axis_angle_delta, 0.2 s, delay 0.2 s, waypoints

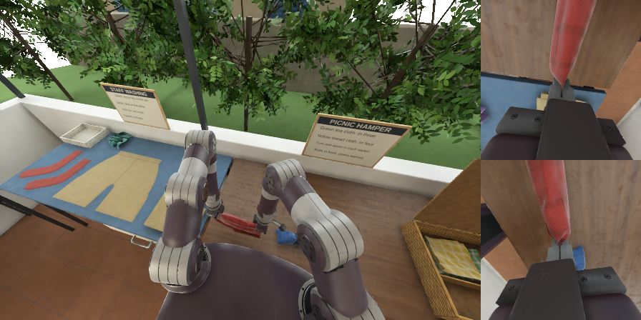R 323 -7 112, 0 0 -100, 100 -3 0, 6. L 331 236 110, 0 -1 -100, -100 3 0, 7. Base. Head 15 48. Camera 19 22 957, 64 17 -75, 26 -97 0

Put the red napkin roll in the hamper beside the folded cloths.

right position: -0.2 -1.7 2.2; rotation: 0.30 -0.95 0.05 0.4; gripper: 0.6
left position: -0.2 -1.7 2.3; rotation: -0.23 -0.96 -0.16 0.5; gripper: 0.6
base: 0.1 0.0 0.0
